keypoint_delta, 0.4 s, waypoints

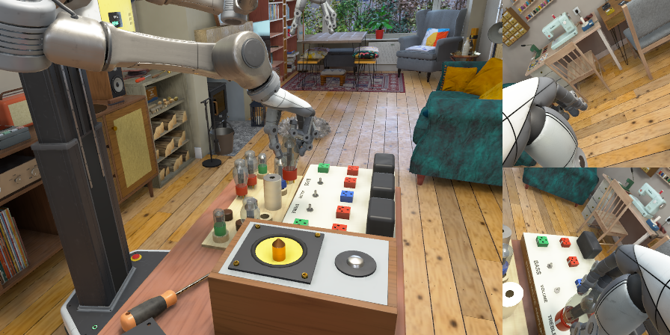R 67 292 746, -1 100 0, 91 1 41, 34, tips 14 25 134, 26 75 135, 7 75 135, -11 45 61. L 187 92 1267, 0 100 0, -100 0 9, 104, tips 9 10 133, 25 -112 135, 7 -113 135, -11 -113 131. Camera 488, -2 40 92, 100 5 0

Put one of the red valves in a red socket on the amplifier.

R585484469515500507487499494t502523494i498488497m500488496r500501499 L500500500501500499501500499
